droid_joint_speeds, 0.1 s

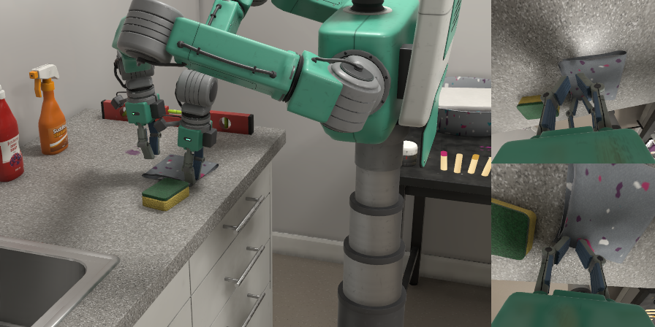R joints 115 -17 55 88 -66 -55 95, 409 112 926, 11 -4 -99, -7 -100 4, 13. L joints 112 17 56 90 -60 -65 -124, 513 106 970, -10 -3 -99, -6 -100 4, 13. Torso joints 354. Base. Camera -242 1584 1628, 31 -87 -39, -94 -33 -2

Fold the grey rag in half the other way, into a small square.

[-0.08, 0.02, 0.04, -0.03, -0.09, -0.05, 0.02, 0.89, 0.00, 0.01, 0.00, 0.00, 0.01, -0.01, -0.01, 0.89, -0.004, 0.000, 0.000, 0.00]
